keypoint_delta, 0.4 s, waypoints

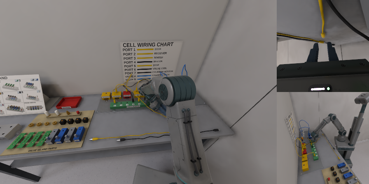R 198 518 441, 70 59 -41, 51 -1 86, 23. Base. Head 14 37. Camera 579, 0 61 79, 100 0 0

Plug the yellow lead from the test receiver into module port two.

R547528473501500502500500502 B500500500 E500500
